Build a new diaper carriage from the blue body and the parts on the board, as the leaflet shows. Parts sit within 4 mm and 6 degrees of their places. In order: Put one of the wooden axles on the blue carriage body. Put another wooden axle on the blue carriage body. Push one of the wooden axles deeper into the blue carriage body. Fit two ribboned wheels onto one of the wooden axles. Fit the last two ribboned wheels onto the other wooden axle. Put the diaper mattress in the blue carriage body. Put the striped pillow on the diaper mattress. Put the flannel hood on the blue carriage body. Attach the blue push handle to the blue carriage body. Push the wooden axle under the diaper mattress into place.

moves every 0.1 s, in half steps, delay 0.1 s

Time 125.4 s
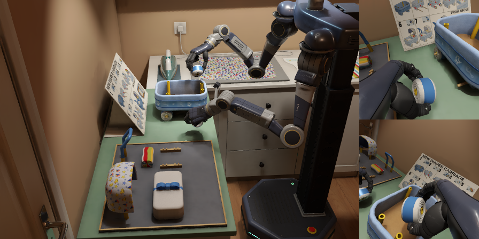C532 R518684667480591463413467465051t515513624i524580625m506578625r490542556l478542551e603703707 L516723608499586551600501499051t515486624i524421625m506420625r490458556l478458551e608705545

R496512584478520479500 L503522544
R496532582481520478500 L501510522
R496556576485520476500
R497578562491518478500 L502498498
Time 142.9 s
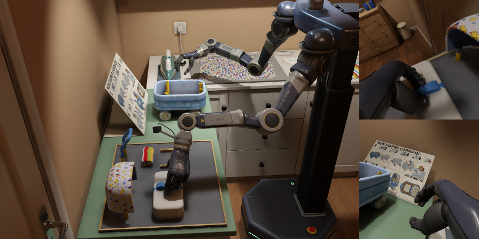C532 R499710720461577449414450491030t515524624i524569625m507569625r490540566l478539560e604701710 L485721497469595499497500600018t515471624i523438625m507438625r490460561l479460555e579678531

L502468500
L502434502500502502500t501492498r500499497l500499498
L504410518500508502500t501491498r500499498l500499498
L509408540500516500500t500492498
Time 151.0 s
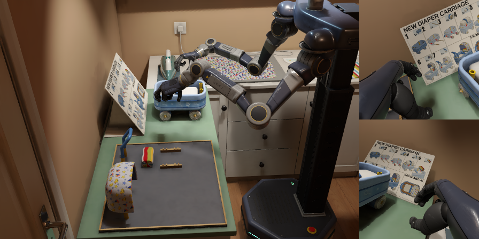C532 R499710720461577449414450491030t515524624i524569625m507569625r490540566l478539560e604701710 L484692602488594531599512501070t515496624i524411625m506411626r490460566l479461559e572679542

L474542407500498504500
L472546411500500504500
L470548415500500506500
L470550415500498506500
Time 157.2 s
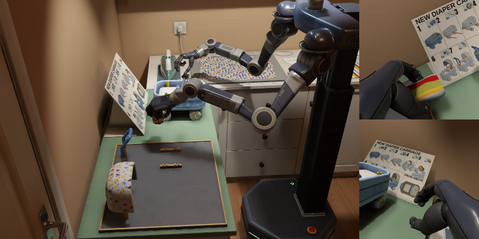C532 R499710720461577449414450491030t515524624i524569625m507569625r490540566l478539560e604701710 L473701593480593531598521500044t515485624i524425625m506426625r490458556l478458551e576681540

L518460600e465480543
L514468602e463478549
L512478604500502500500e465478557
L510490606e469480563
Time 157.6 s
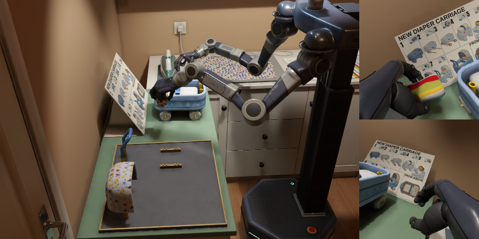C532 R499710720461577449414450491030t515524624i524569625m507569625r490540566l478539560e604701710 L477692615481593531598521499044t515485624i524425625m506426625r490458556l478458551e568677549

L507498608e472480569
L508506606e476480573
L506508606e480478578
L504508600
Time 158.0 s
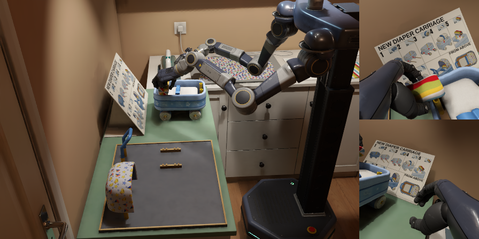C532 R499710720461577449414450491030t515524624i524569625m507569625r490540566l478539560e604701710 L478692637481593531598520498044t515485624i524425625m506426625r490458556l478458551e562673564

L504506578t502488498r500499500
L505504552
L503500524
hold
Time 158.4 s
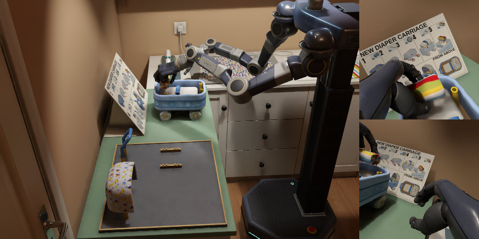C532 R499710720461577449414450492030t515524624i524569625m507569625r490540566l478539560e604701710 L478694658481593531598520498044t515485624i524425625m506426625r490457556l478458551e560669578

hold
hold
hold
hold
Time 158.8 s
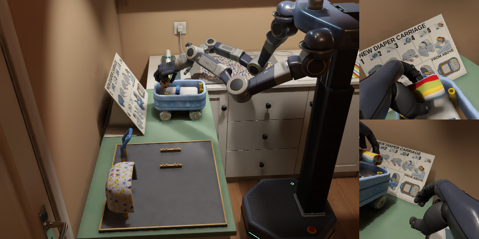C532 R499710720461577449414450491030t515524624i524569625m507569625r490540566l478539560e604701710 L478694659481593531598520499044t516485624i524425625m506426625r490457556l478458551e559669579

hold
L502498496
hold
Lt500487499m500505499
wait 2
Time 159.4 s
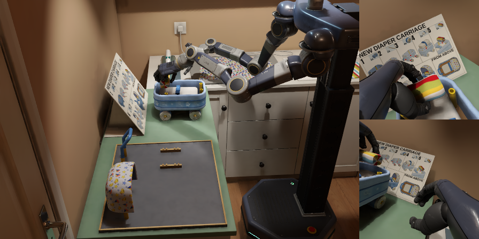C532 R499710720461577449414450491030t515524624i524569625m507569625r490540566l478539560e604701710 L478694659481593531598520499044t516485624i524425625m506426625r490457556l478458551e559669579

L502514498498500498500
L500528500
L500536500498500498500
L502538498
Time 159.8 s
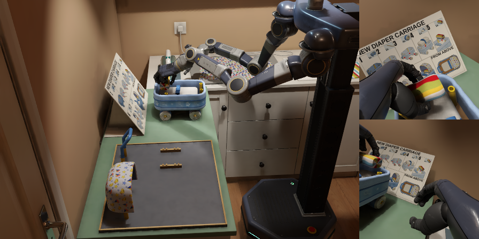C532 R499710720461577449414450491030t515524624i524569625m507569625r490540566l478539560e604701710 L478697659482594531598519498044t515485625i524425625m506426625r490457556l478458551e560669580

L504530498
L504518498t500491499i500504500m500504499
L502508498t500497500i500501500m500502500
L502502498t500501500i500499500m500499500
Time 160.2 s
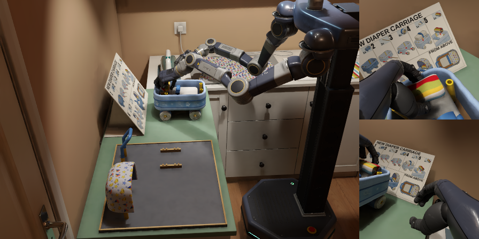C532 R499710720461577449414450491030t515524624i524569625m507569625r490540566l478539560e604701710 L478704659483594530598519498045t515485625i524425625m506426625r490457556l478458551e561672580

Lt500502500i500498500m500498500
L502500498500500498500t500503500i500497500m500496500
Lt500504500i500496500m500496500
Lt500507500i500492500m500491500r500502503l500502504
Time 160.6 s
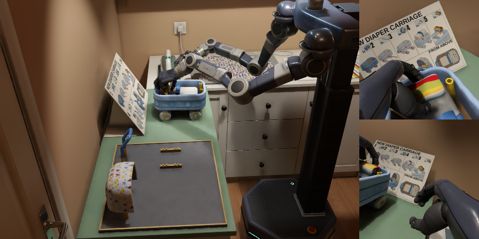C532 R499710720461577449414450491030t515524624i524569625m507569625r490540566l478539560e604701710 L478704659483594530598518498048t515487625i524423625m506424626r490457556l478458551e561672581

Lt500504500r500503504l500501503
Lr500501505l501502506
Lr500501503l501500503
Ll500500503
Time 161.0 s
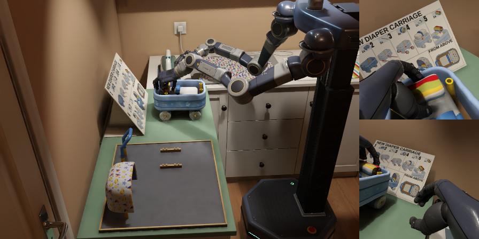C532 R499710720461577449414450491030t515524624i524569625m507569625r490540566l478539560e604701710 L478704659484594530598518498062t515492625i524415625m506415626r490459560l478460554e561672581

Lt500499500r500500502l500500502
Lr500500502
Lr500500502
Lr500500502l500500501
Lr500500502
Lr500500502
Ll501501501
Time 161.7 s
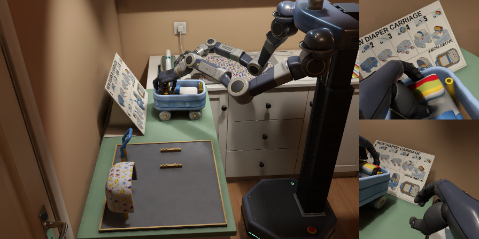C532 R499710720461577449414450491030t515524624i524569625m507569625r490540566l478539560e604701710 L478704659484594530598518498062t515492625i524415625m506415626r490460565l478460559e561672581

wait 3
L504468498e492484498
L504438496500500502500t500501500m500501500e486474494
L506418486500498506500t500496500i499502500m500503499l500500499e486474488
L511414476498498510500t500499500i500501500m500501500l501500500
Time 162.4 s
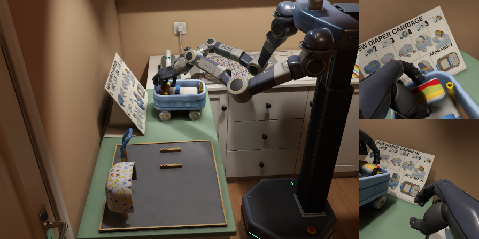C532 R499710720461577449414450492030t515524624i524569625m507569625r490540566l478539560e604701710 L478698659483594530598519498062t515492625i524415625m506415626r490460566l479461560e560669580

L517436458496498520500t500496500i500503500m500502500l500500499
L523470443495498528500t500501500i500499500m500499500l500500501
L525490437495498532500i500499500
L525494437495496534500e529544437
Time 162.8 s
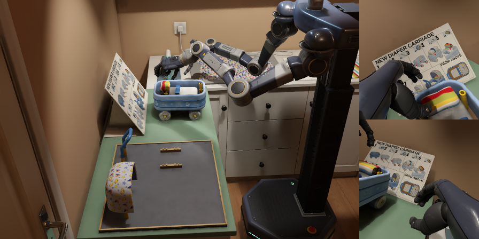C532 R499710720461577449414450491030t515524624i524569625m507569625r490540566l478539560e604701710 L480685652472592527596530499058t515489625i524417625m506417625r490460566l479461559e560671571

L525496437495496534500
L525498439493496532500
L525498439493496532500
L523496443495498530500
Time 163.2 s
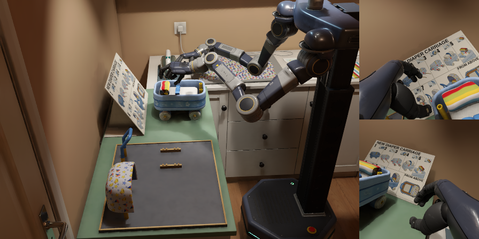C532 R499710720461577449414450491030t515524624i524569625m507569625r490540566l478539560e604701710 L484683638448583523585553500060t515491625i524416625m506416625r490460566l479461560e568681557

L519498454495498524500e539530463
L515498468498498516500
L506498484500500508500
L502500494
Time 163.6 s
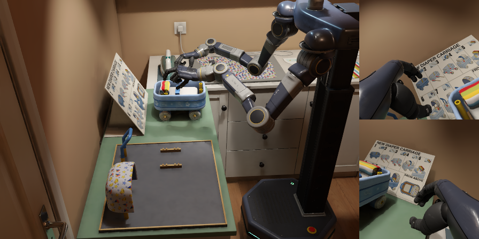C532 R499710720461577449414450491030t515524624i524569625m507569625r490540566l478539560e604701710 L488682627431570519572570499060t515491625i524416625m506416625r490460566l479461560e577688549

hold
hold
B501501500
B507506500
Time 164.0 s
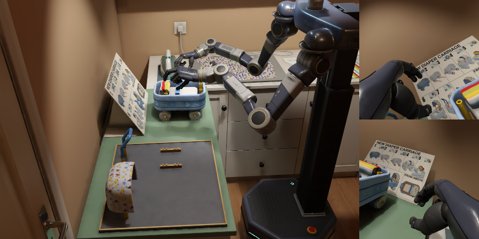C532 R499710720461577449414450491030t515524624i524569625m507569625r490540566l478539560e604701710 L488682626431570519571570499060t515491625i524416625m506416625r490460566l479461560e578689549

B517516500
B528527500
B535533500
B537535500
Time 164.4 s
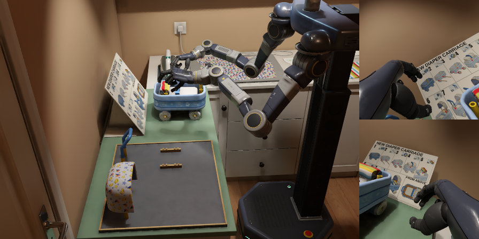C532 R493710715460576449414450492030t515524624i524569625m507569625r490540566l478539560e597701704 L483682621431570519571571499060t515491625i524416625m506416625r490460566l479461560e571689542

B534532500
B526525500
L514492508498500502500 B515514499
hold
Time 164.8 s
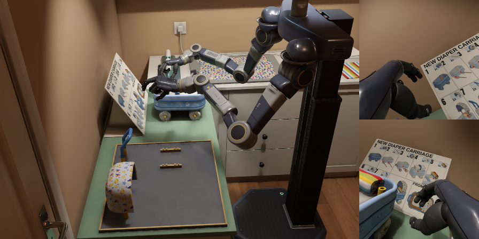C532 R476710697461577450414450491030t515524624i524569625m507569625r490540566l478539560e583701689 L465683603431570519571570499060t515491625i524416625m506416625r490460566l479461560e557689528

hold
L504498506
hold
hold
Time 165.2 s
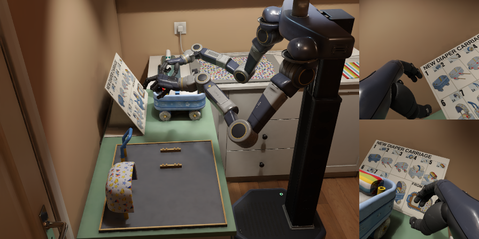C532 R478710699460576449414450492030t515524624i524569625m507569625r490540566l478539560e582701689 L467682605431570518571571499060t515491625i524416625m506416625r490460566l479461560e556689527

hold
hold
hold
hold
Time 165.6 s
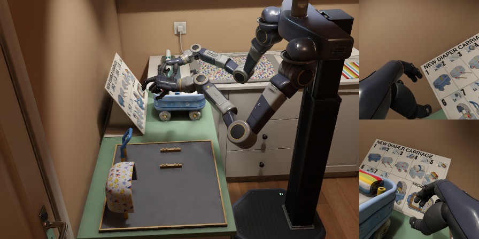C532 R477710698461577449414450492030t515524624i524569625m507569625r490540566l478539560e582701689 L466682604431570519571571499060t515491625i524416625m506416625r490460566l479461560e555689527

hold
Li500499500
Lt500505500i498494501m499511496
Lt500512500i495487500m499530482
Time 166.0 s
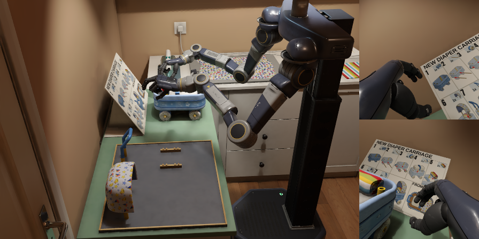C532 R477710699461577449414450492030t515524624i524569625m507569625r490540566l478539560e582701689 L466682605431570519571571499060t515491625i524415625m506416625r490460566l479461560e555689527

Lt500515500i493486500m499537464
Lt500516499i494488499m500526459
Lm501512472
Lt500506498i498495498m501503485
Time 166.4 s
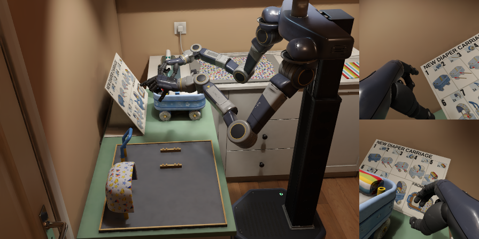C532 R477710699461577449414450492030t515524624i524569625m507569625r490540566l478539560e582701689 L466682605431570519571571499066t515506625i517399625m505453591r490460566l479461560e555689527

Lm501502493
hold
Lt500501500m500500498
hold
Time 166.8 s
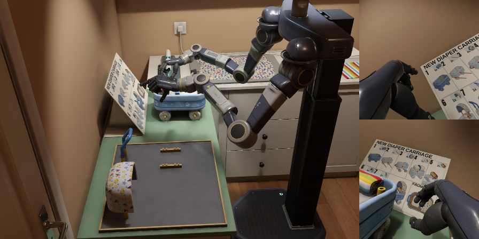C532 R477710699461577449414450492030t515524624i524569625m507569625r490540566l478539560e582701689 L466682605431570519571571499071t515513623i515397625m506457574r490460566l479461560e555689527

hold
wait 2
L507498470500498504500t500494502i499507501
L513500438498494508500t500488502i499512501
L518502416498492510500t500489501i500511500e553524459
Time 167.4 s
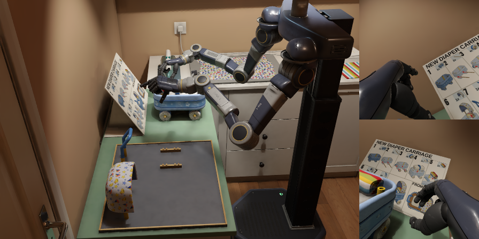C532 R477710699461577449414450492030t515524624i524569625m507569625r490540566l478539560e582701689 L466682602430569518570571499069t515511623i515399625m506456574r490460566l479461560e557690526

L518500404498492510500t500489500e563524455
L518502400496490510500t500491499i500507499e573524460
L518502400496490512500t500490500i500512500e577524466
L518504400496490512500t500489500i500513500e579522472
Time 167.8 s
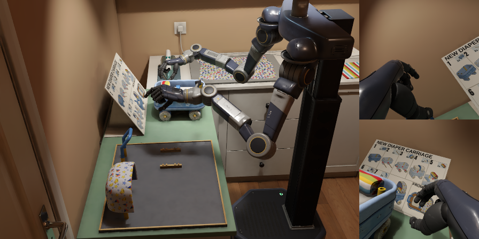C532 R477710698461577449414450492030t515524624i524569625m507569625r490540566l478539560e582701689 L470682579423563510563577502046t515495624i515413625m506456574r490460566l479461560e571696517

L516506400496490510500t500488500i500510500
L512508400498492510500t500490500
L508510400498492510500t500499500i500504500l500500499e570516496
L504514400496490510500t500496499i501509499m500500497r500500498l500500498e560514503
